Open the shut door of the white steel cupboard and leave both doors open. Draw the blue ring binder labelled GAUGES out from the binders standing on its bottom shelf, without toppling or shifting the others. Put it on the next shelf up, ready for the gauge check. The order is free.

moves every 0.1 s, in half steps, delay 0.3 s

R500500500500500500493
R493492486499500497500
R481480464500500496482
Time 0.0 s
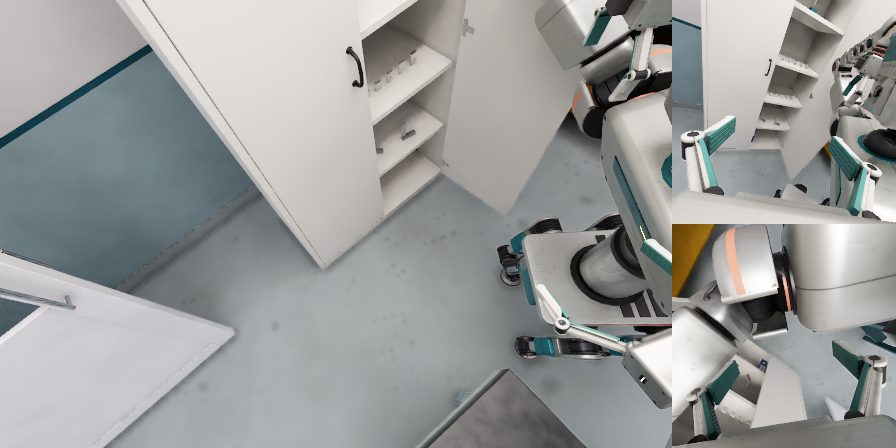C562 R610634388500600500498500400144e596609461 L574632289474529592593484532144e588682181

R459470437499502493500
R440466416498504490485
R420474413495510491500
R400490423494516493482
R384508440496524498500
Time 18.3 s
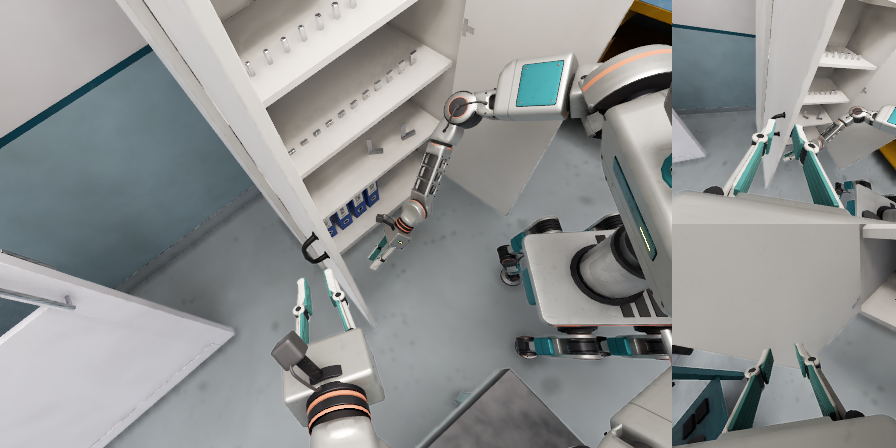C562 R483795355437566458485543589039e563698434 L474617283475550583596500529030e557635218

hold
R500502500 L500504500
R504516500501500498500e504520506 L496518500501500498500e493518497
R509540499e502542512 L489540500500500496500e487538490
R515564500500500496500e496566520 L485564500e478562480
R511576500500500496500e492582523 L485580500500500496500e476578470
R506576501e492586525 L491578501e476584464
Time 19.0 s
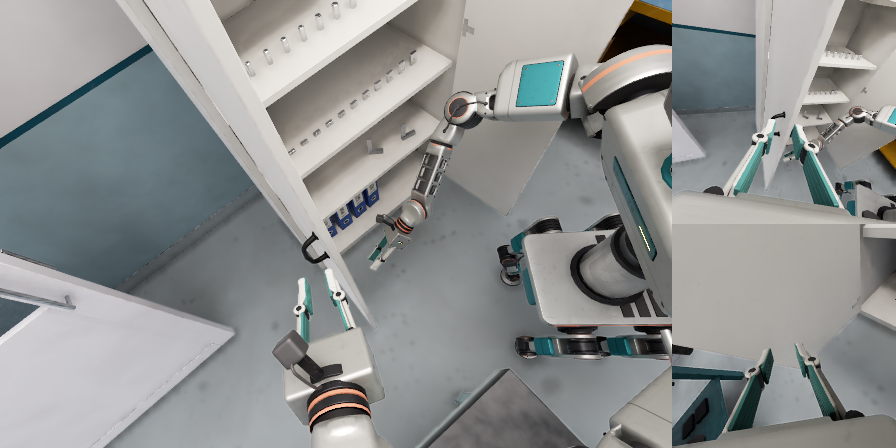C562 R484798355438566458486542589039e563701435 L473620283475550583596499529030e556638217

R503566499e492584523 L498566499e478580465
R502558501e492578525 L500556500e479572472
R500552500e491572527 L500550500501500498500e480568476
R498546499e493572525 L504548502e479566478
R497542501e493570525 L506542501e481562479
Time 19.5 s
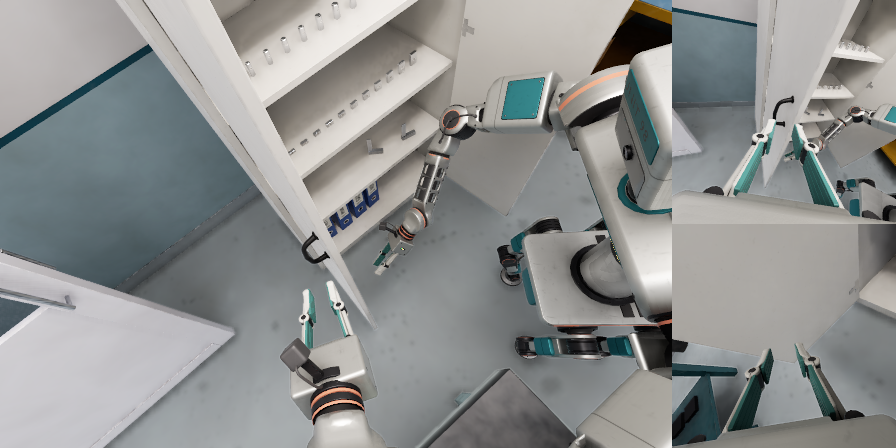C562 R486814355440568459487543589039e561719439 L471637283476551583596498530030e551655210

R494542499e497572523 L506540501501502503500e483562480
R491538501499500502500e500572522 L509536499e484558480
R489532500498500504500e500570520 L512530498500502504500e487554484
R485518500499500506500e501562522 L513518499e488544488
R484502502e504544517 L512502498500500504500
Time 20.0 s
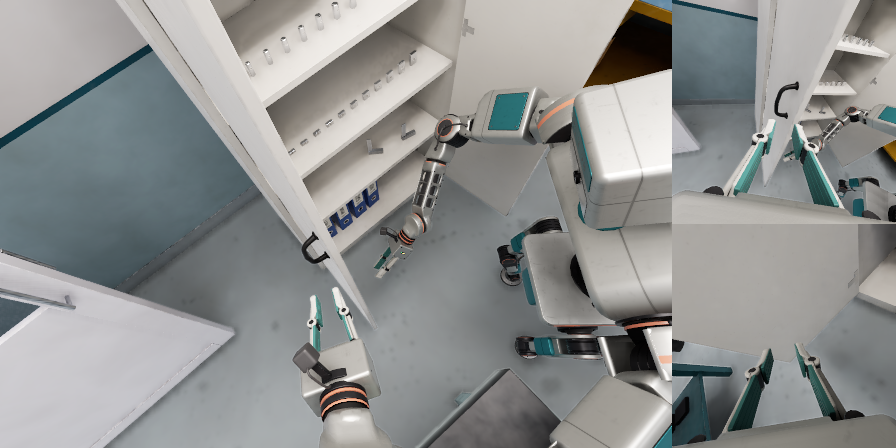C562 R486824355439568458487543589039e560734444 L471647283476550583596498529030e547669206

R487494501 L508492501
L506490501
hold
hold
R503506499500500500500
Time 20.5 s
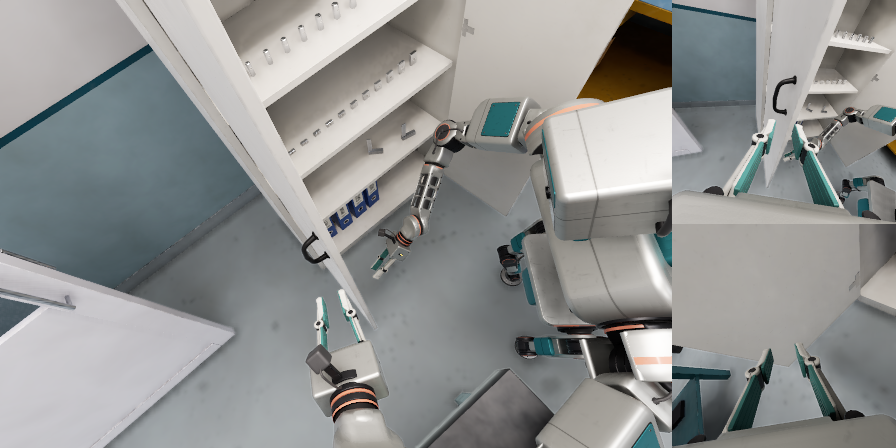C562 R483824355437566458485542589039e560742447 L474647283474549583596501529030e545674204

hold
R499502508501500498511
R489504537503504488500
R475504568507508479524
R466502594513516475500
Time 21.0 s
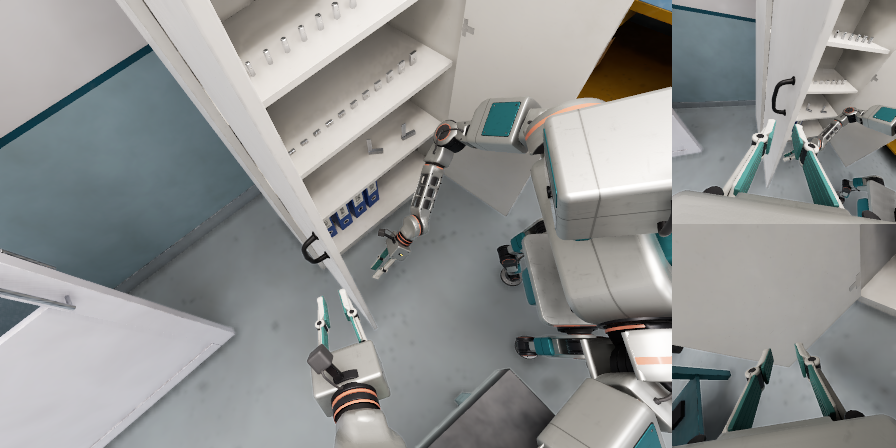C562 R483825355437566458485543589039e560742447 L474647283475550583596500529030e545674204

R469502602518522473535
R475502600523528473500
R480500594525532476540
R486498588528534481528
R492500584528534486515
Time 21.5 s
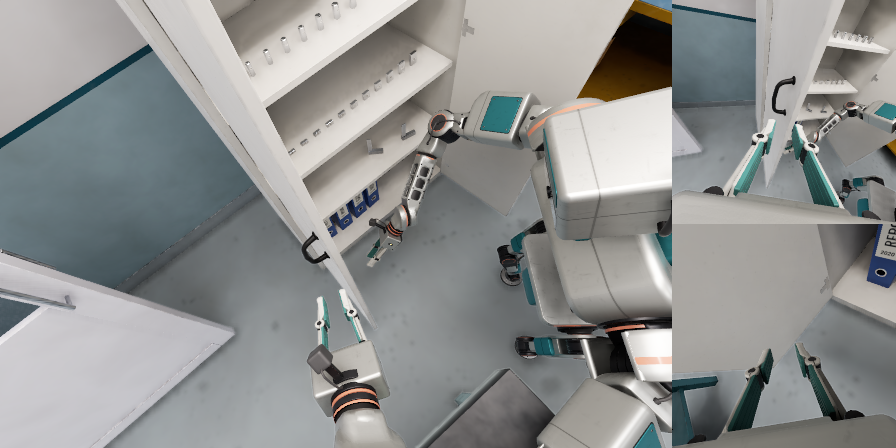C562 R477826373445579472503535594057e553729450 L474648283475550583596500529030e545674204

R499502580528534490500
R504504578528536495500e486494483
R506506579530536502500
R507506581529536508500
R510510583528536512500
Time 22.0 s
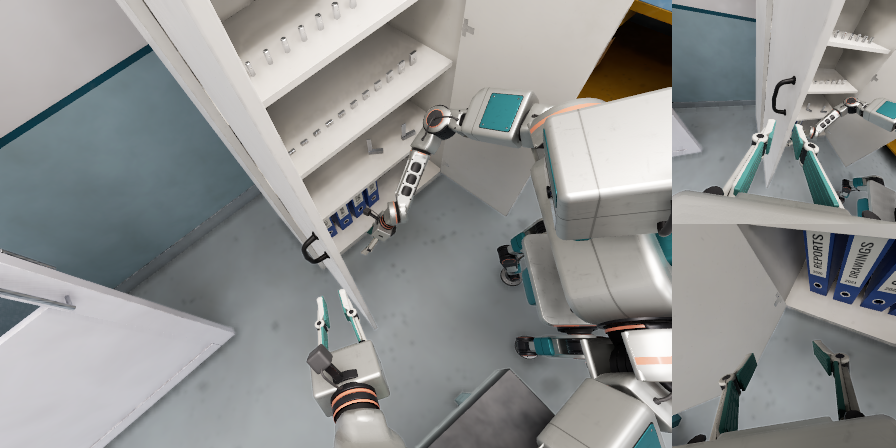C562 R476826391450587502530515594095e550724448 L474648283475550583596500529030e545674204

R513514586526534515500
R515516591527532518500
R516520600527532523500e513534495
R513520608526530526500e518534499
R509520612525526528500e521534502
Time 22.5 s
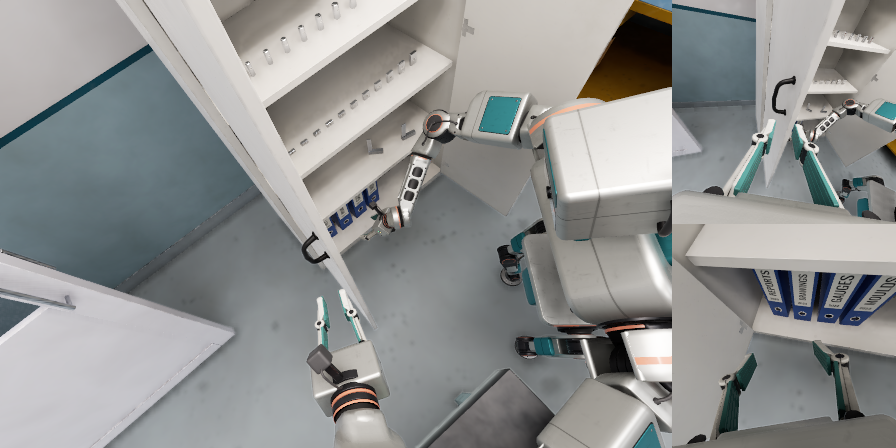C562 R478828409448579532553501585095e551728446 L474648283475550583596500529030e545674204

R504518613521522526500e524534506
R502516603518518525500e523528508
R501512585513512521500e519522506
R501510564509508515500e513516505
R499504539
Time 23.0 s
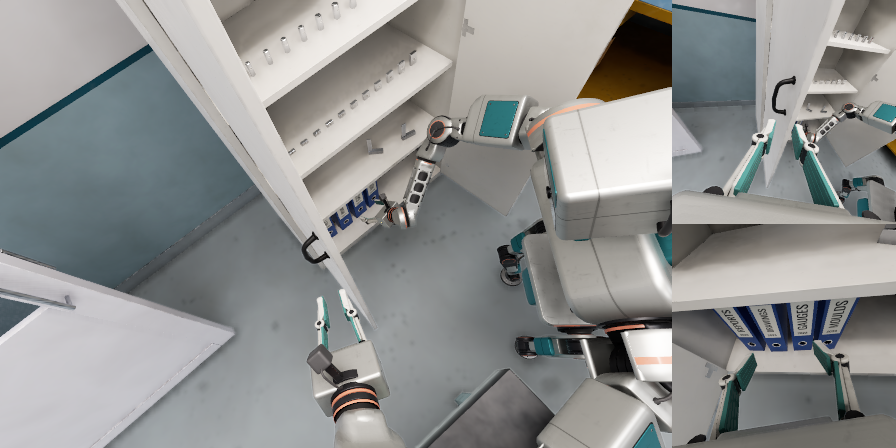C562 R479832433442561554568499573095e555735447 L474648283475550583596500529030e545674204

R499504517503502503500
hold
R500500500
hold
R500500500500500500491
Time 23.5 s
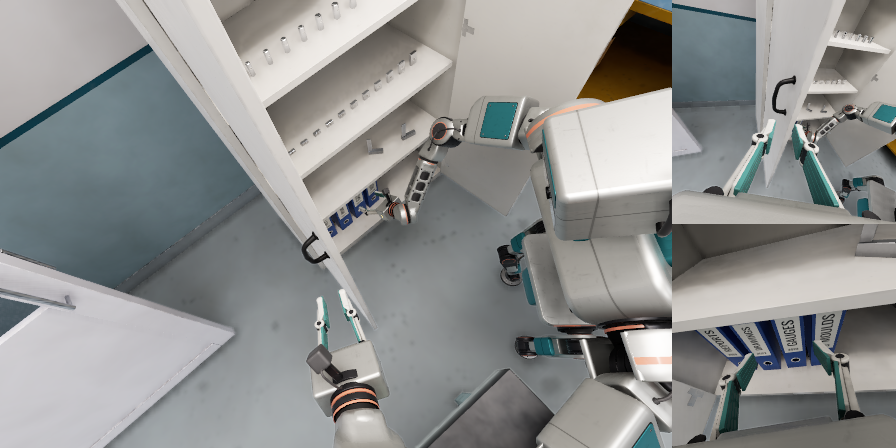C562 R479833441440555559571501571095e557737448 L474648283475550583596500529030e545674204

R491506511500502500500
R479516528500506500500
R465528546501510498500
R456534557501514498500
R449528563500512500500
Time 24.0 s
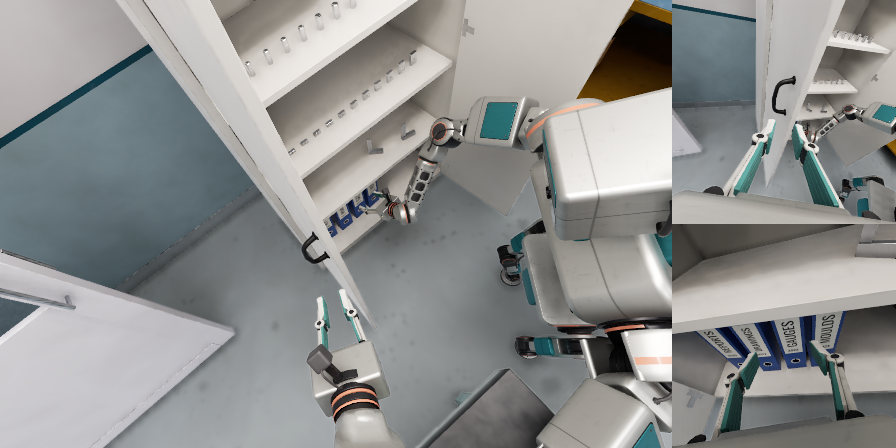C562 R478834443441555560571501570086e556738447 L474648283475550583596500529030e545674204

R446522566500510500500
R449514563
R455508555
R463502545
R471500538498500499500
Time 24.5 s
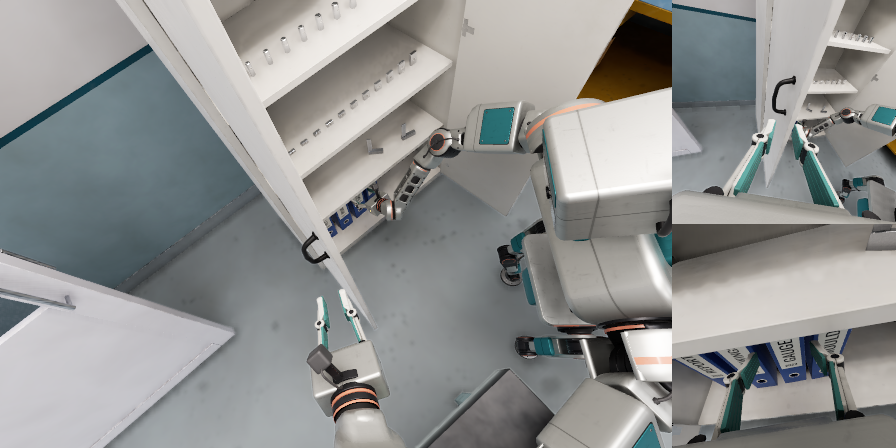C562 R467840456447554565577500564086e554742438 L474648283475550583596500529030e545674204

R480500522
R491500511
hold
R499500502500500500460
R500500500500500500460
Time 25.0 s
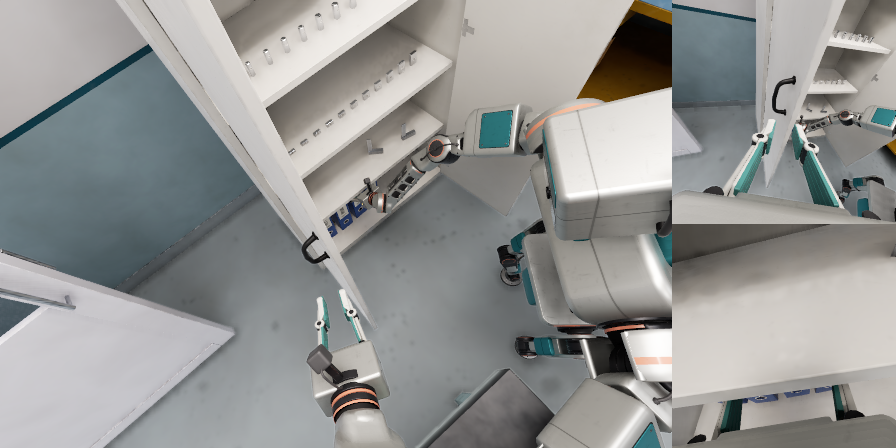C562 R461840464447555565577500564086e552743435 L474648283475550583596500529030e545674204

R500500500500500500460
R500500500500500500460
R500500500500500500490
R508500492500500500490
R518500479500500500490e501492509
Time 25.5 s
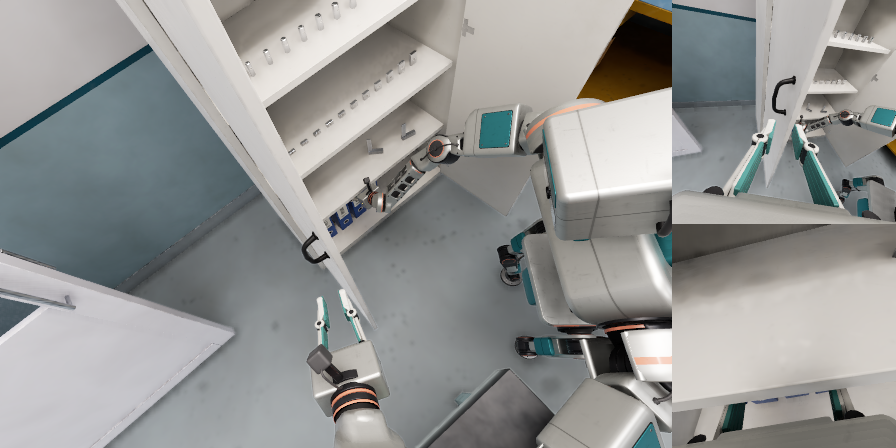C562 R461840464447555565577500564077e553743435 L474648283475550583596500529030e545674204

R531500463e503490514
R541500450e506492518
R551500437e508496521
R560500426e511502520
R568500416e513506516
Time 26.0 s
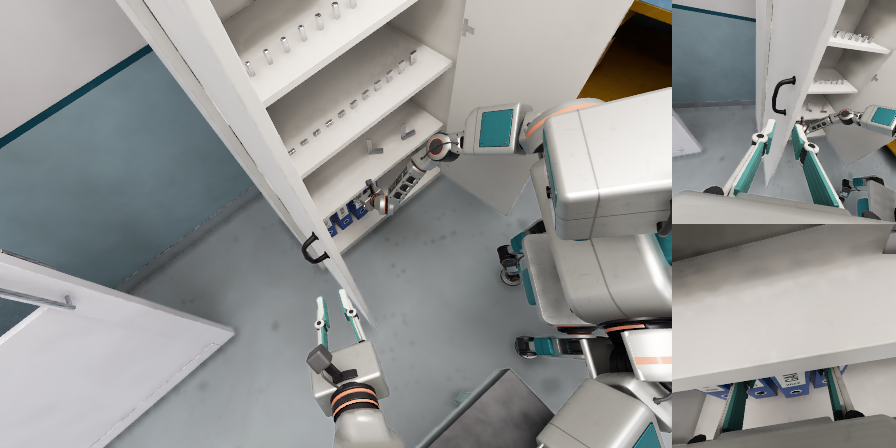C562 R466840459448555565577500563077e553741437 L473648283475550583596500529030e545674204

R573500411e513510510
R573500410e514516504
R572500413e513520499
R565500419e513520495
R558500429e510520491
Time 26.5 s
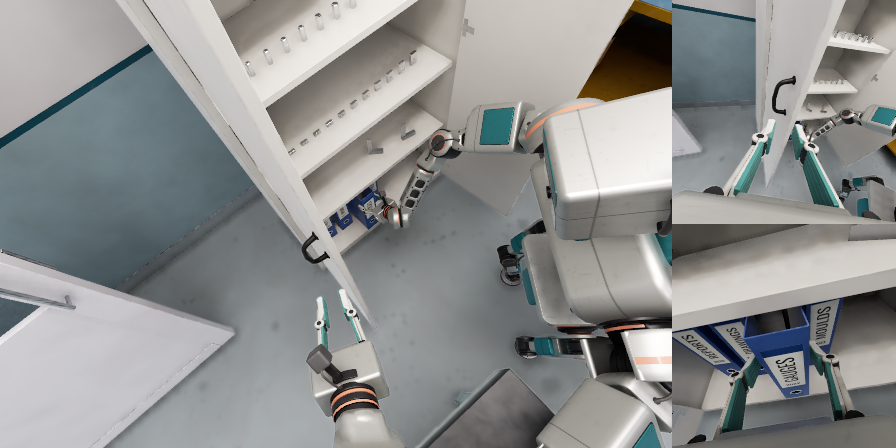C562 R480840441448555565578499563077e556743440 L474648283475550583596500529030e545674204

R547500442
R537500453
R525500467
hold
hold
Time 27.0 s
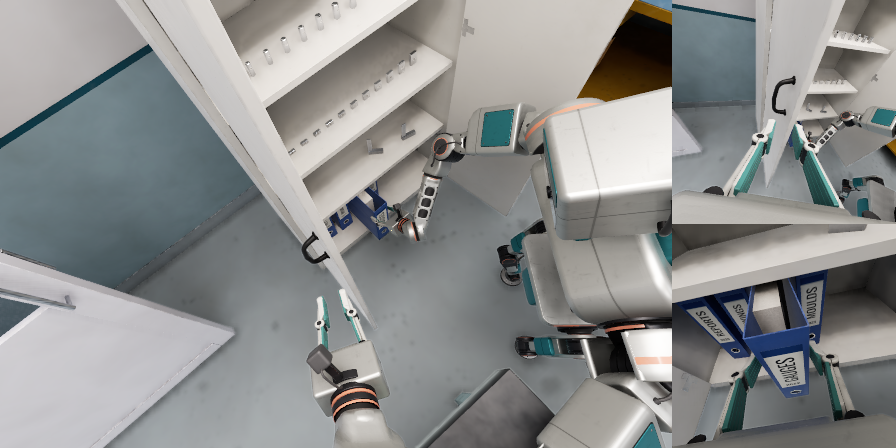C562 R493840426448555565578499563077e558747438 L474648283475550583596500529030e545674204

hold
R500500500501500503519
hold
hold
hold
R500500500500500500500
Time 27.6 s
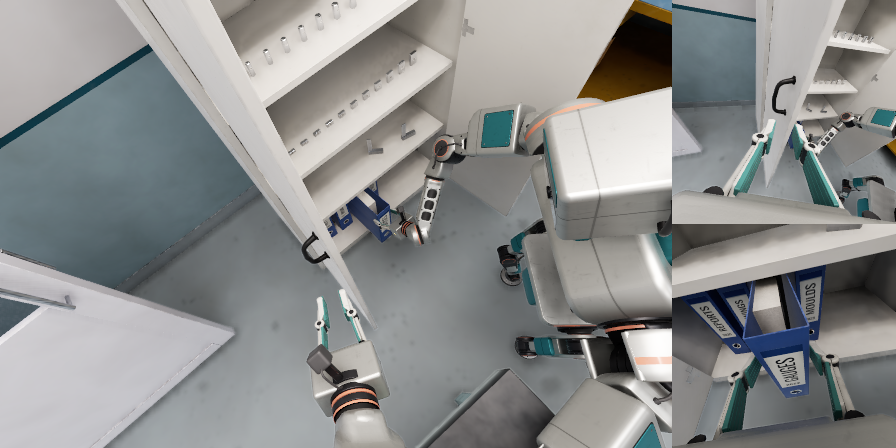C562 R494840424447555565577499564077e559748438 L474648283475550583596500529030e545674204

R492494509495500496500
R478486526491500492500
R461478546485500489500
R451476559480500485500
R439482572478500484500
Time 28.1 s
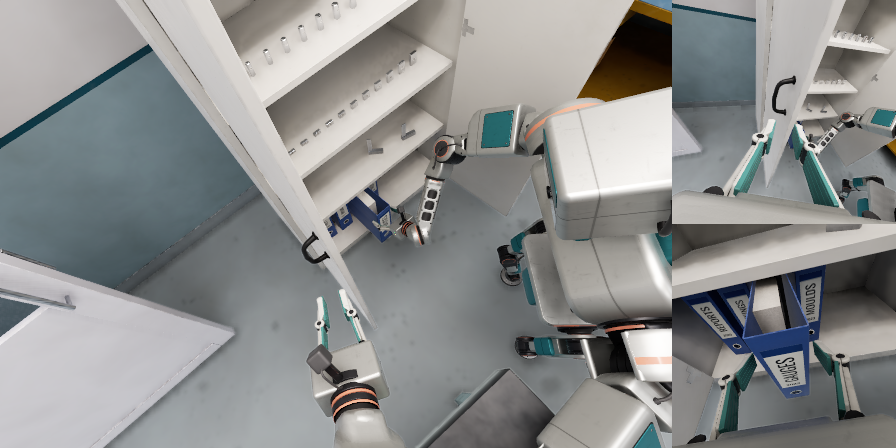C562 R494840425448556564577500563096e558746440 L473648283475550583596500529030e545674204

R431490581478500484500e488442543
R429498580480500485500e488452528
R433500576482498486500e488462517
R442500564485498489500
R454500552489498491500
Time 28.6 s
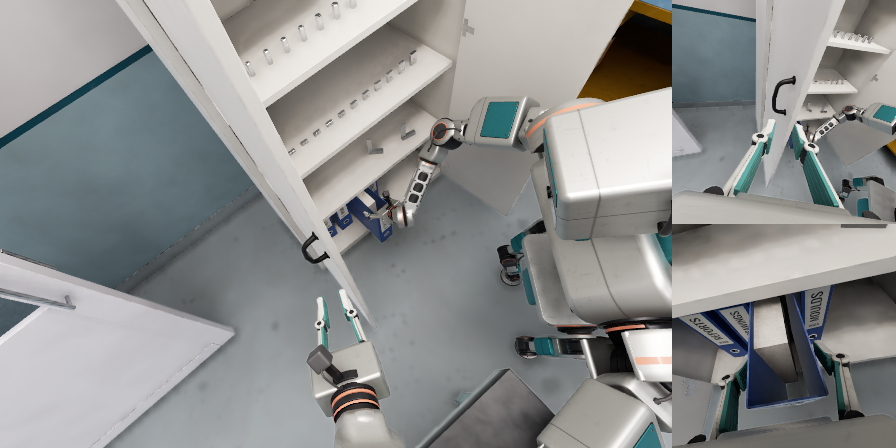C562 R482836439454569556577500563096e556735449 L474648283475550583596500529030e545674204

R470502535492500494500
hold
hold
R500500500500500500460
R500500500500500500460
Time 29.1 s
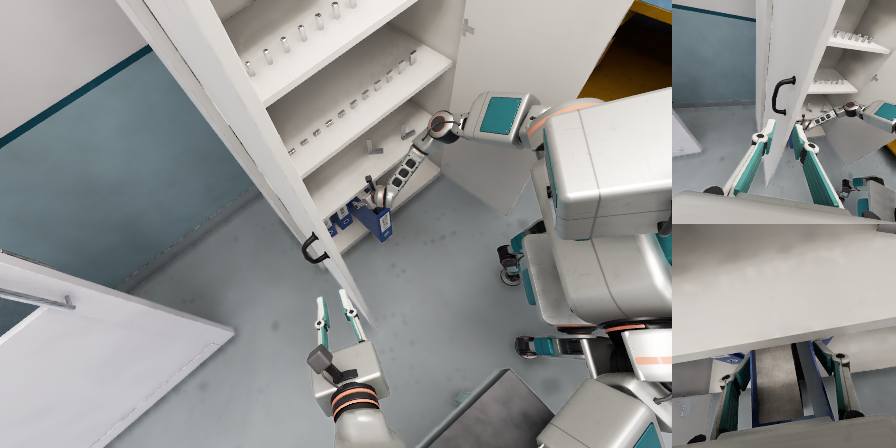C562 R471837451460578549577500564096e554731449 L473648283475550583596500529030e545674204

R500500500500500500460
R500500500500500500460
R500500500500500500460
R500500500500500500490
R500500500500500500490
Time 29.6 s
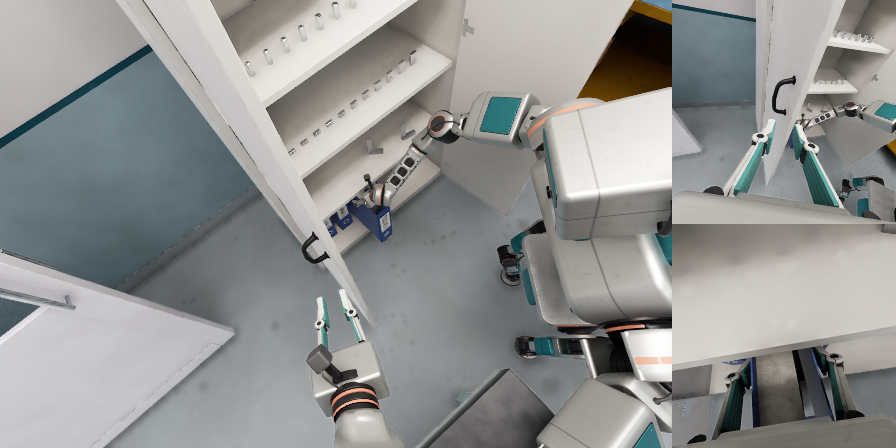C562 R471837451460578548577500564071e554731449 L474648283475550583596500529030e545674204

R501498498500500500490
R503492497
R510492487
R519492476
R533492460
R545492445
R559492427
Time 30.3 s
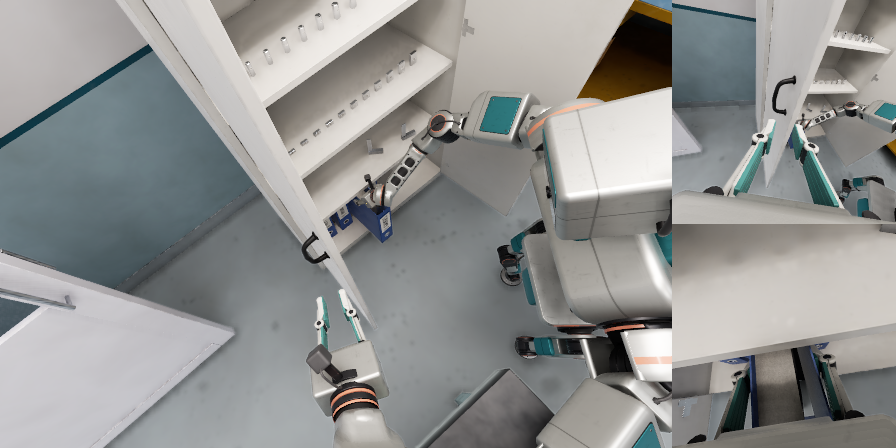C562 R472837450460578548577500564071e555731450 L473648283475550583596500529030e545674204

R571494411e505504504
R579496401e502508496
R583496398e499512491
R578494405
R571494415
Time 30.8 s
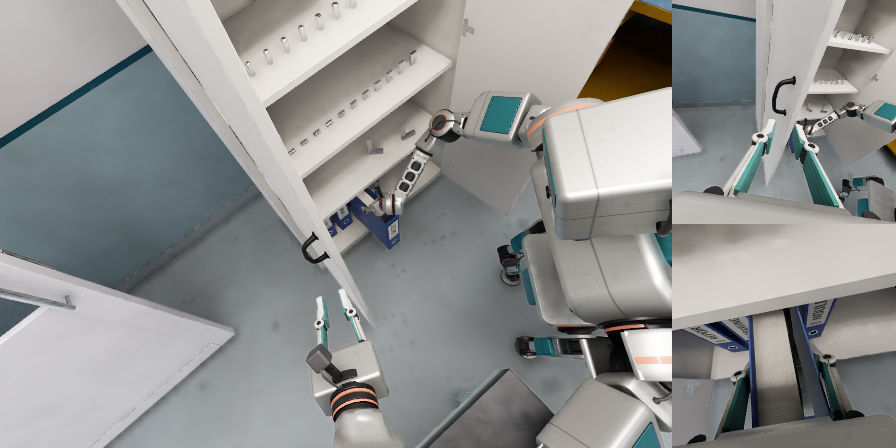C562 R483836436460577549577500563071e556733451 L473648283475550583596500529030e545674204

R558484429
R544464443
R529430458
R513408475e494464519
R501386487e491450527
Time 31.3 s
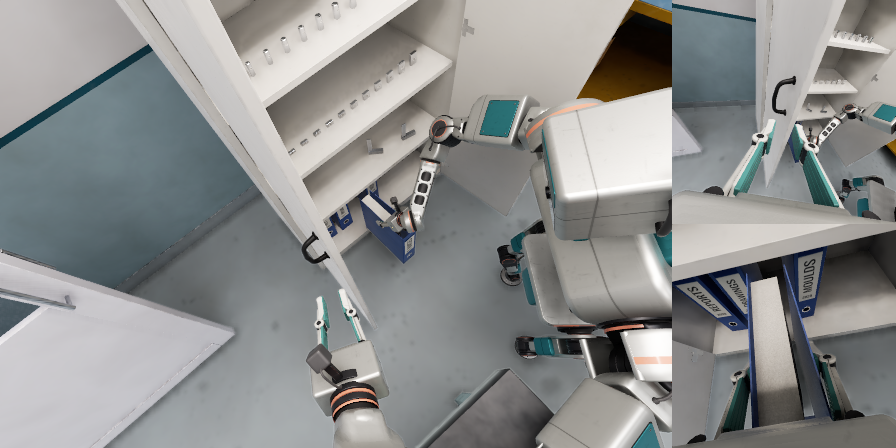C562 R499836418460578549577500563071e556736448 L473648283475550583596500529030e545674204

R494372493501500503500e490442528
R493362495e492440529
R491358496e493438527
R491356496501502503500e491434522
R491356496e488430519
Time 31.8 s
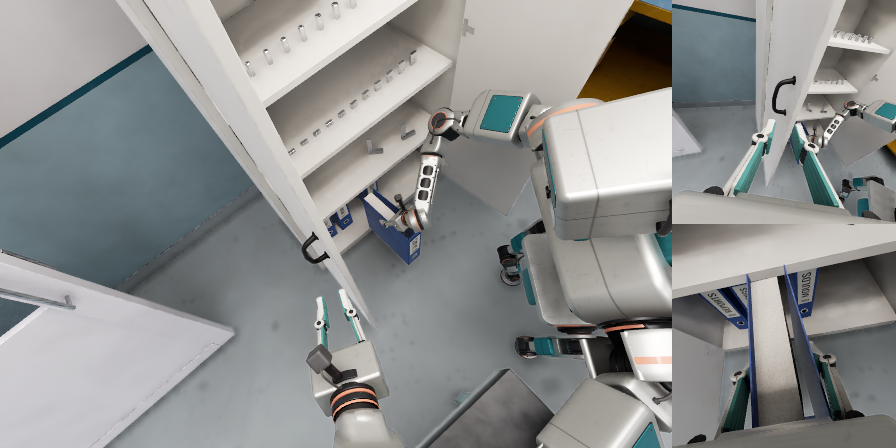C562 R501815413461578549577500563071e555727453 L473648283475550583596500529030e545674204

R491356496502502505500e486426513
R492356494e488424512
R492356494e489418511
R492354494e489410506
R493358495501500503500
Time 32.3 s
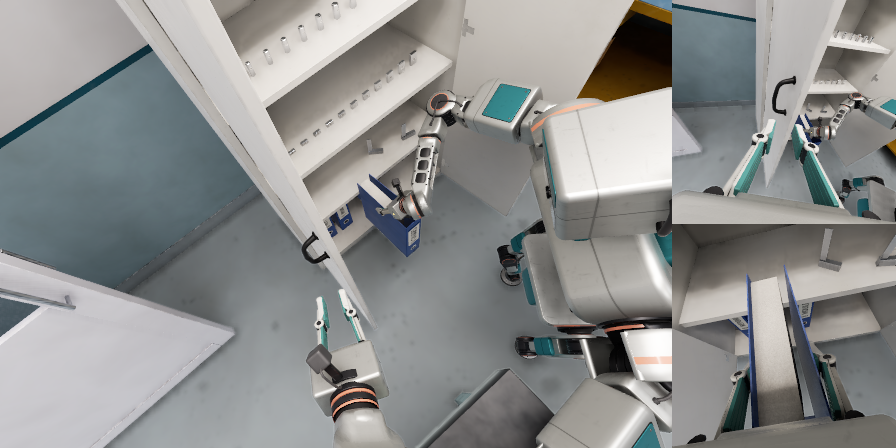C562 R499786413461577550578499563071e552712457 L473648283475550583596500529030e545674204

R492362494
R486382507504500506500
R475410522507500509500
R469448532511500511500
R468478534511500509500
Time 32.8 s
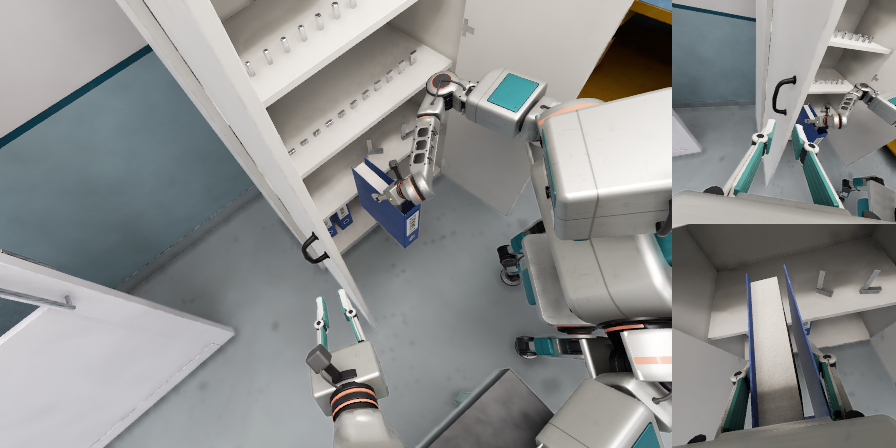C562 R498757412460577550578499563071e551694458 L473648283475550583596500529030e545674204

R478492526508502506500
hold
hold
hold
R501494498501500503500
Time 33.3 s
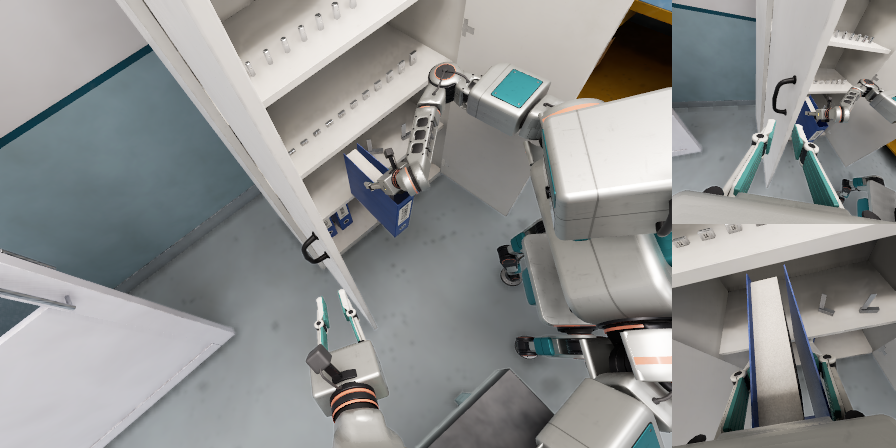C562 R492750418456571555578500562071e552693460 L473648283475550583596500529030e545674204

hold
hold
hold
hold
hold
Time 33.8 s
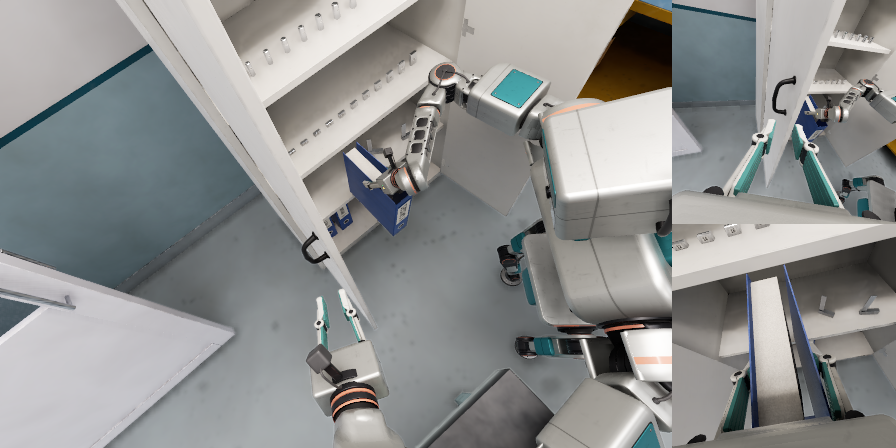C562 R492750418456571555578500562071e552693460 L473648283475550583596500529030e545674204

R501492498
R501490498
hold
hold
hold
R499500502
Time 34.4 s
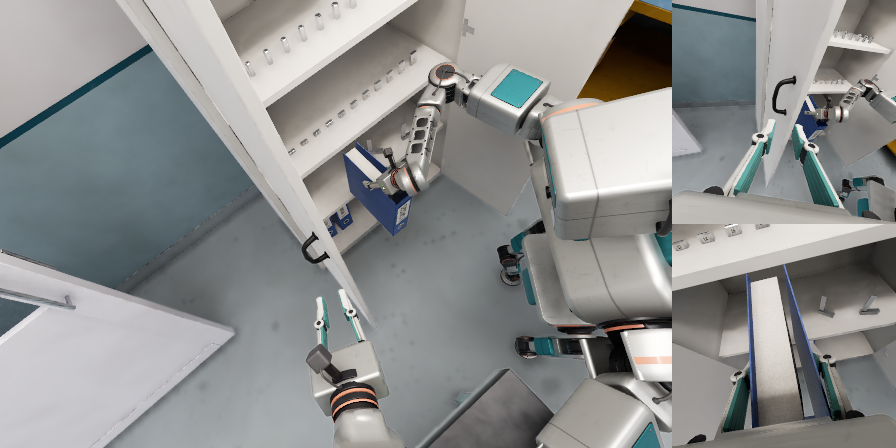C562 R492750418456571555578500562071e552693460 L473648283475550583596500529030e545674204

R498506504500500500500
R497510507498500499500
R497510507
R493506510496500498500
R492504514496500498500
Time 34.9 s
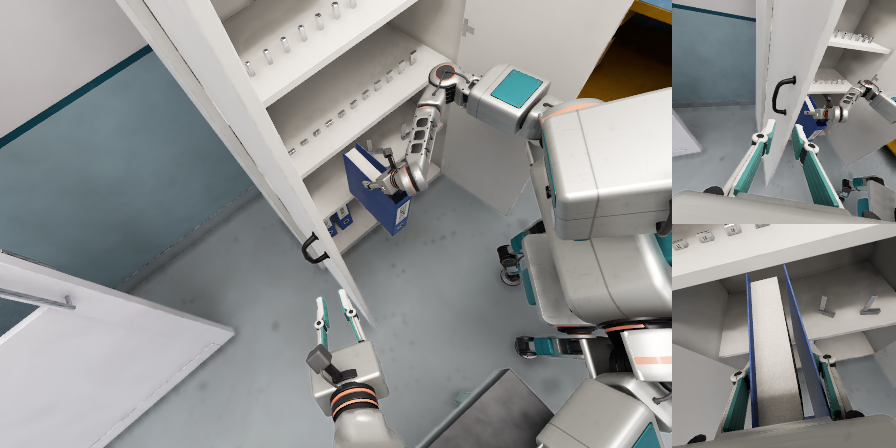C562 R491751419456571555578500562071e553694460 L473648283475550583596500529030e545674204

R484496522493500495500
R479490530492500492500
R471486538489500491500
R465486546488500493500
R462488553490500493500
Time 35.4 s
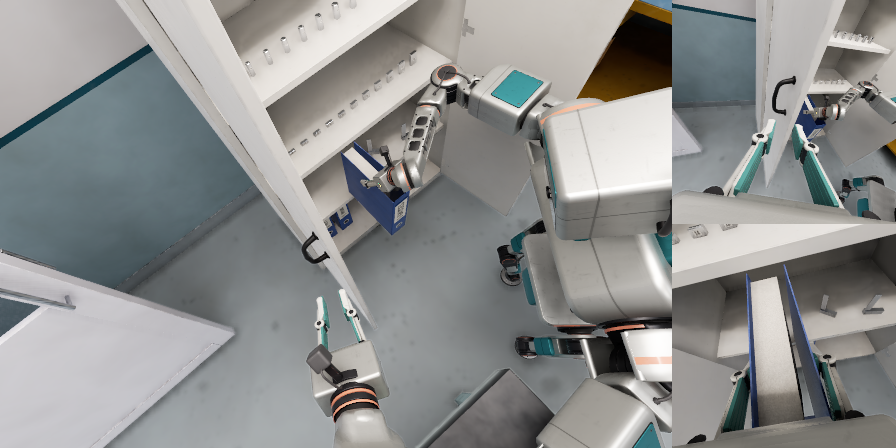C562 R488752423458573553578500562071e555696463 L473648283475550583596500529030e545674204

R456488557
R452490562
R448492567
R449492568
R451494564
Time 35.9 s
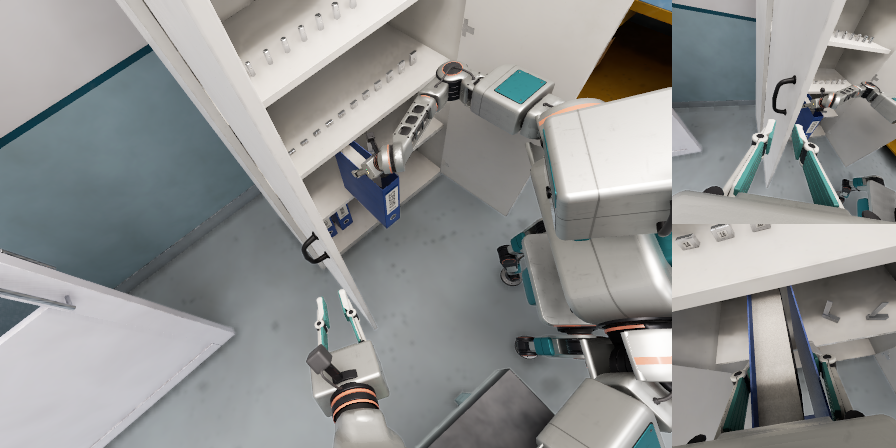C562 R479750434461578549578500562071e559698467 L473648283475550583596500529030e545674204

R459494554
R465496546
R472498536
R477500527
hold
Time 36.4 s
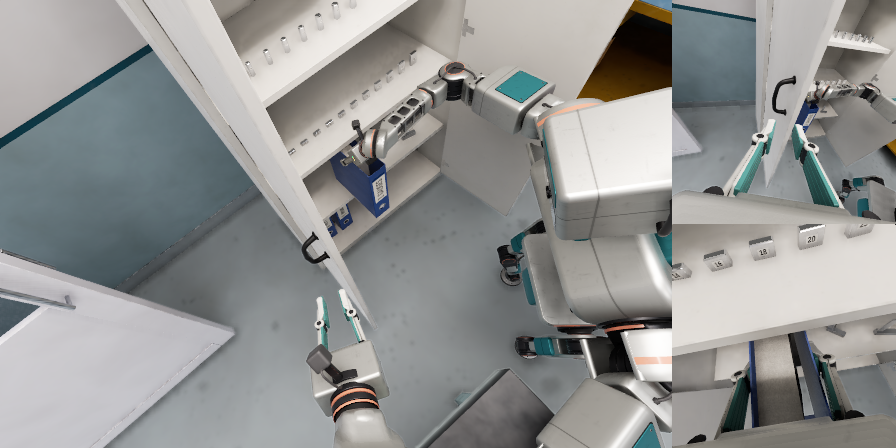C562 R469750447461578548578500562071e561700468 L473648283475550583596500529030e545674204

R495500507
hold
hold
R500504500500500500525
hold
hold
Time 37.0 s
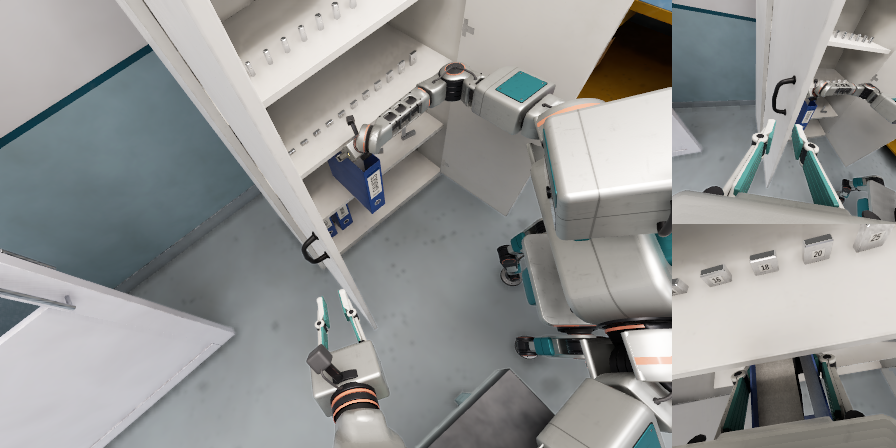C562 R467750451461578548578500562071e561701468 L473648283475550583596500529030e545674204

hold
R502498496
R514498482503500503500
R528498464506500507500
R549500442511500509500
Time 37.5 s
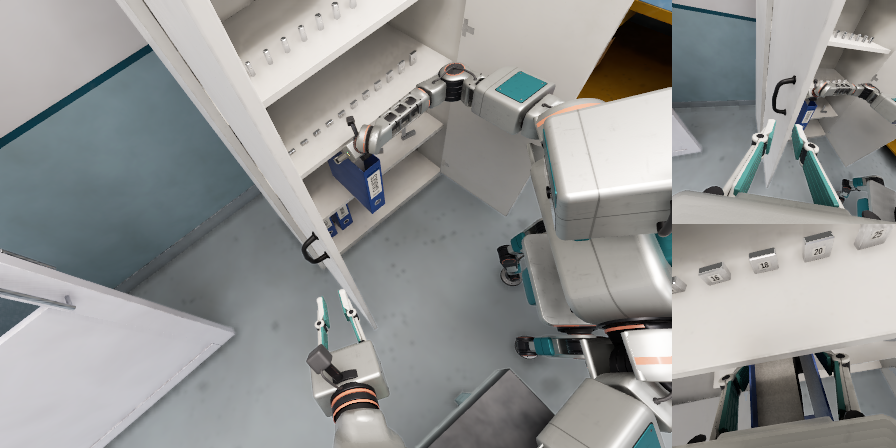C562 R467750451461578548578500562096e561701468 L474648283475550583596500529030e545674204

R562500426515502511500
R570508412519502512500e478498480
R572516409520502515500e468498469
R562536420520502515500
R551556437519502512500
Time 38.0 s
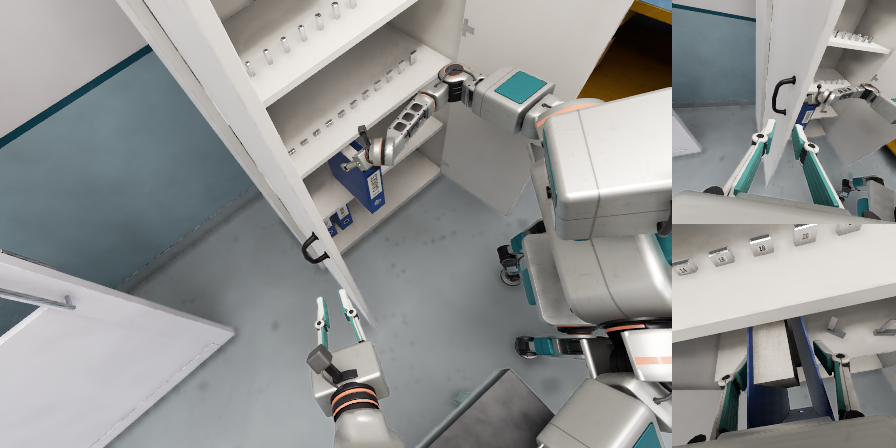C562 R477751438456571555578501562096e560701467 L474648283475550583596500529030e545674204

R534562456515502511500
R524556469510500507500
R514534482507500505500
hold
hold
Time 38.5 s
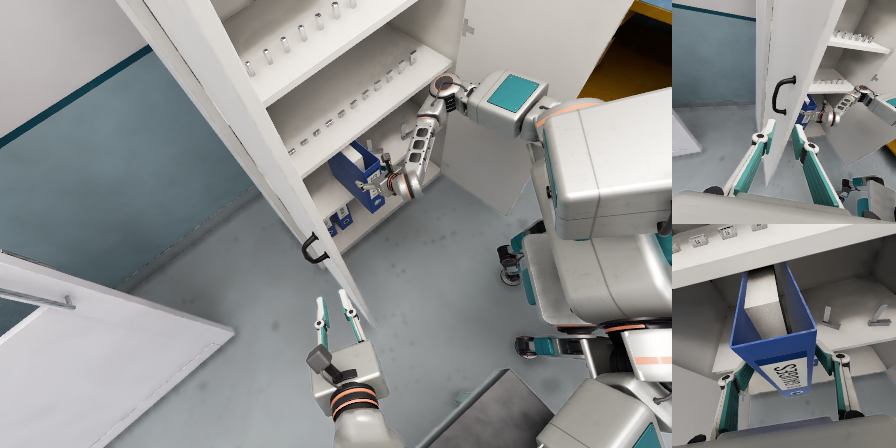C562 R487761425450559563579501562096e553706460 L473648283475550583596500529030e545674204

R501502498498500499460
R500502500498500499460
R500500500500500500460
R500500500500500500460
R500498500500500500490
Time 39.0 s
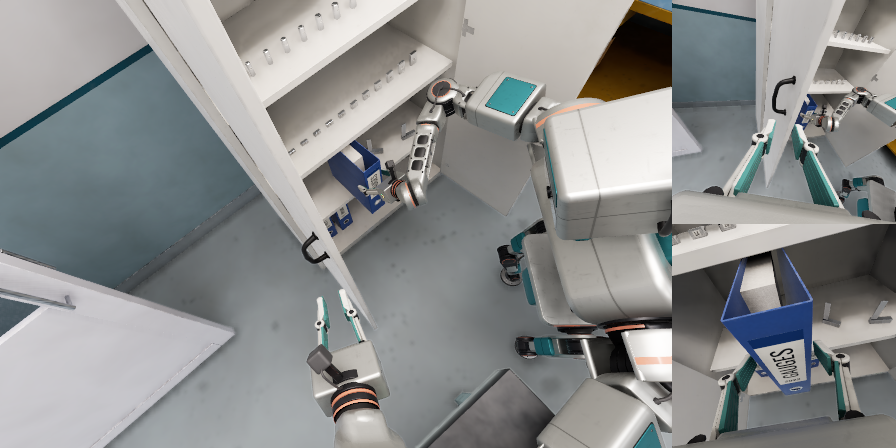C562 R488763424450558564579501562087e553707459 L474648283475550583596500529030e545674204

R500498500500500500490
R499498502500500500490
R490498513
R477498527
R465500546
R455500559
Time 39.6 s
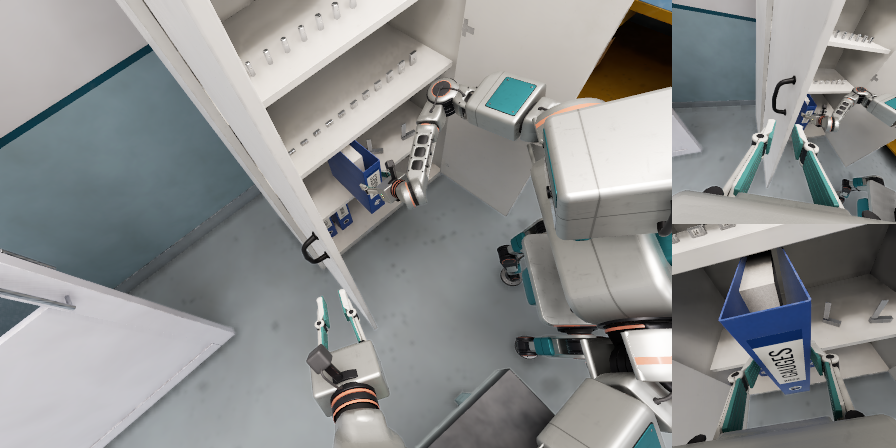C562 R488763424450559563579501562077e553707459 L474648283475550583596500529030e545674204

R445500572
R437500582
R434500589504504502500
R436500590
R441500581e507490509
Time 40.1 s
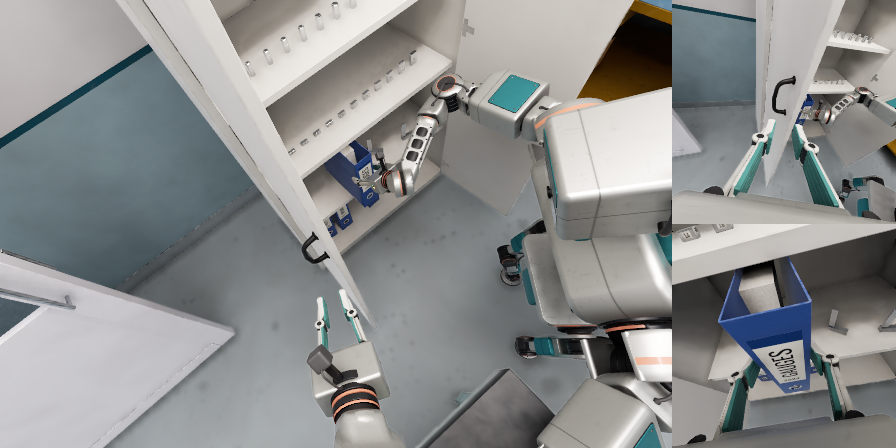C562 R478763436449560562578501563077e558707464 L474648283475550583596500529030e545674204

R448498571
R458498558
R466498544
R479498528
hold
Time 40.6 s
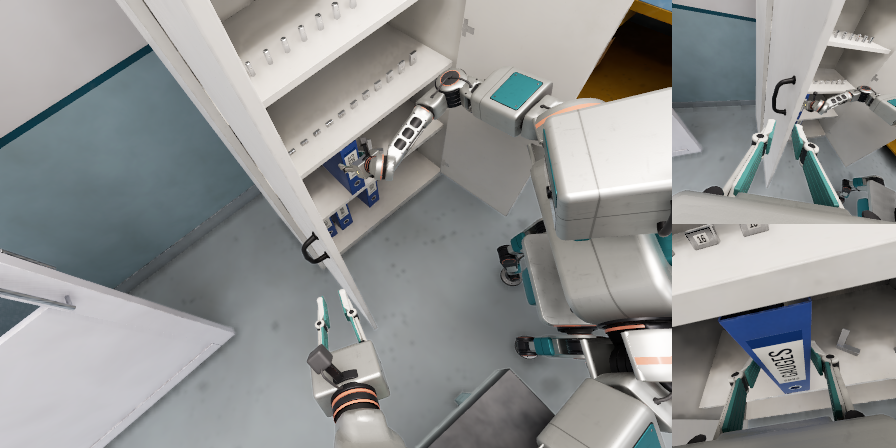C562 R466763453450559563578501562077e560706467 L473648283475550583596500529030e545674204

hold
hold
R499498502502500501523
hold
hold
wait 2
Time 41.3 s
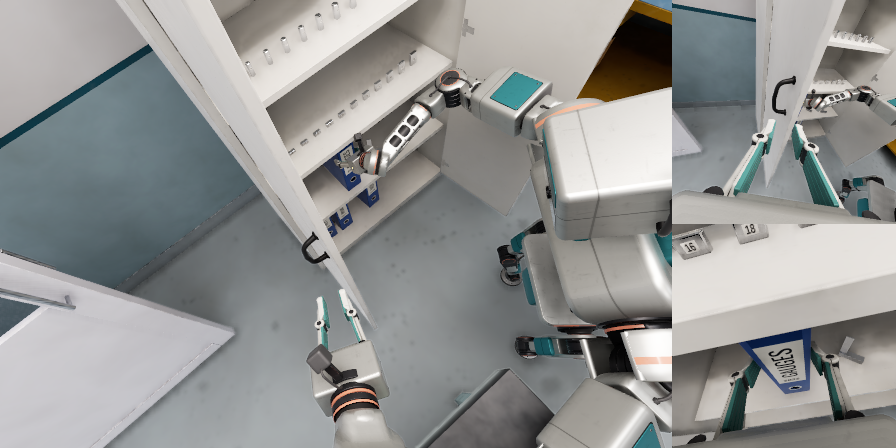C562 R463763456450559563579501562077e560705467 L474648283475550583596500529030e545674204

hold
R502500494
R517498477
R535496454
R555492428
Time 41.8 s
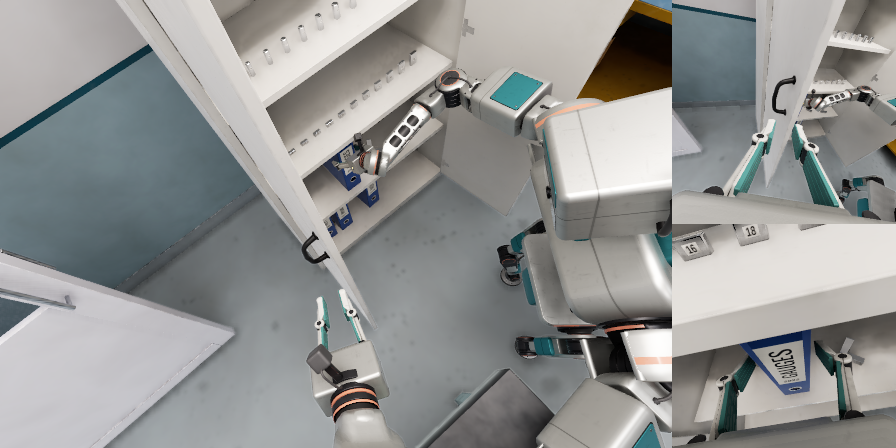C562 R463763456450558564579500562100e560705467 L474648283475550583596500529030e545674204

R568490412e488500488
R577490400
R580488399
R572490407
R560492421
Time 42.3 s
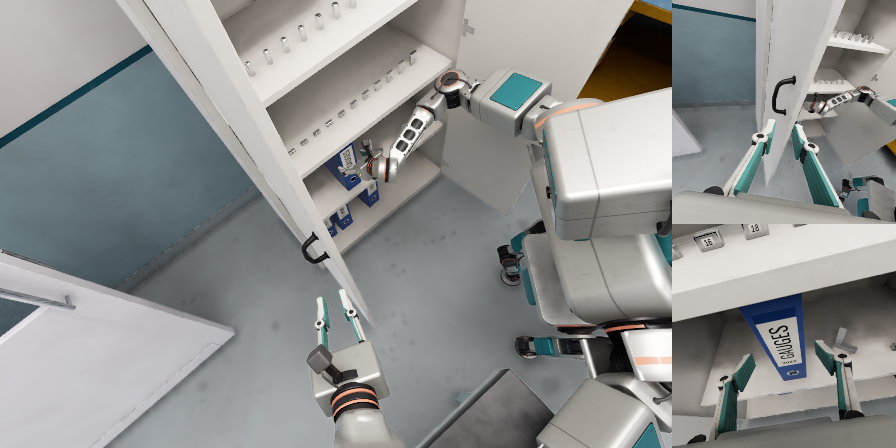C562 R472762444449558563578501562100e558706465 L474648283475550583596500529030e545674204

R539494449
hold
hold
hold
hold
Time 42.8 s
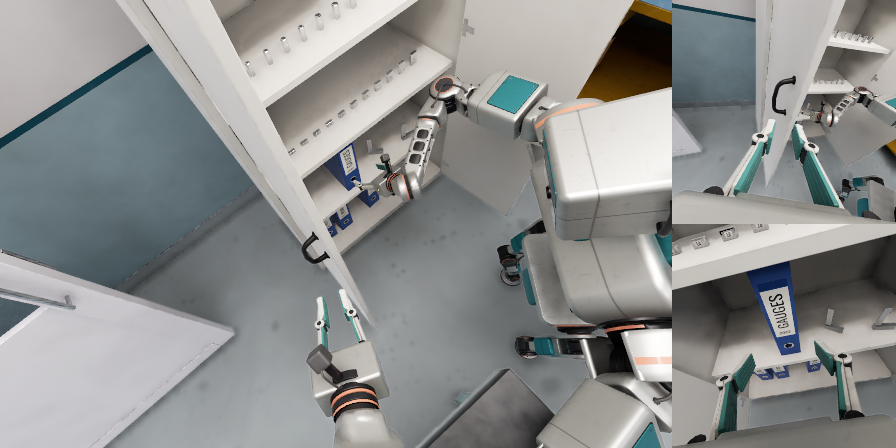C562 R486760427449558563578501562100e554706461 L474648283475550583596500529030e545674204

hold
hold
R500502500
hold
hold
R500502500
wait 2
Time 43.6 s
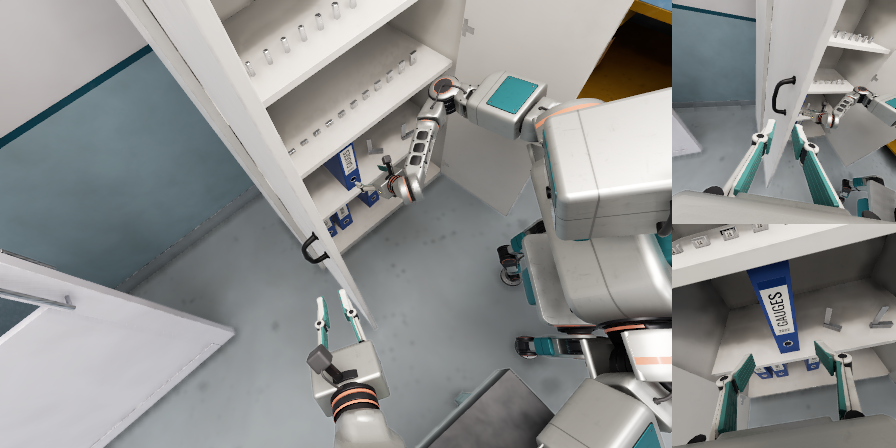C562 R486760427450558564579500562100e554706460 L474648283475550583596500529030e545674204

hold
hold
hold
hold
hold
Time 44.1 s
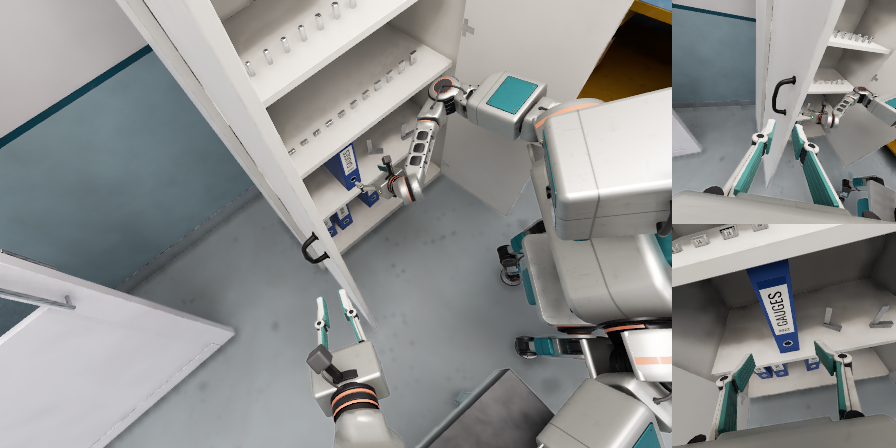C562 R486760427450558564579500562100e554706460 L474648283475550583596500529030e545674204

hold
hold
